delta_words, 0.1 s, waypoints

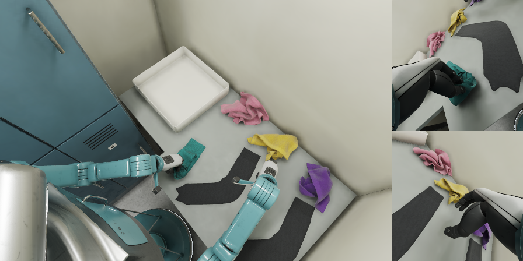R 191 841 201, 0 100 0, 58 0 82, 60, tips 15 9 124, 21 84 125, 4 84 125. L -149 893 247, -6 100 -5, -79 -8 -60, 3, tips 15 -37 125, 22 -50 126, 5 -58 123. Base. Camera 1744, -6 90 43, 100 7 0

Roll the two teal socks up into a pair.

R right 1 near 1 tipaway 0 close 1t500500500i500500500m500501500 L right 7 up 9 away 8 tipnear 6 ccw 3 tipleft 7 close 3t504469486i496522489m499502499
